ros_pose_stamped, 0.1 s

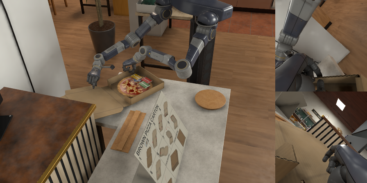R 762 -75 43, 53 42 -73, 38 66 65, 39, tips 16 10 114, 15 83 114, 6 44 74, -10 40 66, -22 39 60. L 482 -99 31, 17 0 -98, -53 85 -9, 0, tips 16 -39 106, 19 -57 107, 7 -44 69, -10 -40 61, -21 -39 55. Base. Camera 1284 1290 1121, -42 -67 -62, -82 56 -5
right_pose: {position: {x: 0.7623, y: -0.0750, z: 0.0433}, orientation: {x: 0.284, y: 0.887, z: 0.302, w: 0.204}}
right_gripper: {position: 0.0386}
right_thumb: {thumb_x: 0.0161, thumb_y: 0.0098, thumb_z: 0.1139}
right_index: {index_x: 0.0154, index_y: 0.0831, index_z: 0.1142}
right_middle: {middle_x: 0.0062, middle_y: 0.0437, middle_z: 0.0741}
right_ring: {ring_x: -0.0096, ring_y: 0.0397, ring_z: 0.0661}
right_little: {little_x: -0.0215, little_y: 0.0388, little_z: 0.0596}
left_pose: {position: {x: 0.4821, y: -0.0989, z: 0.0312}, orientation: {x: -0.277, y: 0.957, z: -0.024, w: 0.083}}
left_gripper: {position: 0.0000}
left_thumb: {thumb_x: 0.0159, thumb_y: -0.0394, thumb_z: 0.1060}
left_index: {index_x: 0.0186, index_y: -0.0565, index_z: 0.1072}
left_middle: {middle_x: 0.0066, middle_y: -0.0437, middle_z: 0.0686}
left_ring: {ring_x: -0.0096, ring_y: -0.0400, ring_z: 0.0609}
left_little: {little_x: -0.0206, little_y: -0.0389, little_z: 0.0551}
base: {forward: 0.0000, left: 0.0000, turn_left: 0.000}

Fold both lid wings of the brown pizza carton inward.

right_pose: {position: {x: 0.7593, y: -0.0735, z: 0.0607}, orientation: {x: 0.196, y: 0.899, z: 0.305, w: 0.245}}
right_gripper: {position: 0.0375}
right_thumb: {thumb_x: 0.0141, thumb_y: 0.0117, thumb_z: 0.1129}
right_index: {index_x: 0.0154, index_y: 0.0832, index_z: 0.1142}
right_middle: {middle_x: 0.0062, middle_y: 0.0437, middle_z: 0.0742}
right_ring: {ring_x: -0.0096, ring_y: 0.0398, ring_z: 0.0661}
right_little: {little_x: -0.0214, little_y: 0.0389, little_z: 0.0597}
left_pose: {position: {x: 0.4830, y: -0.0975, z: 0.0278}, orientation: {x: -0.280, y: 0.956, z: -0.022, w: 0.083}}
left_thumb: {thumb_x: 0.0210, thumb_y: -0.0600, thumb_z: 0.0912}
left_index: {index_x: 0.0235, index_y: -0.0371, index_z: 0.0934}
left_middle: {middle_x: 0.0066, middle_y: -0.0437, middle_z: 0.0665}
left_ring: {ring_x: -0.0096, ring_y: -0.0400, ring_z: 0.0586}
left_little: {little_x: -0.0205, little_y: -0.0389, little_z: 0.0538}
base: {forward: 0.0000, left: 0.0001, turn_left: 0.000}
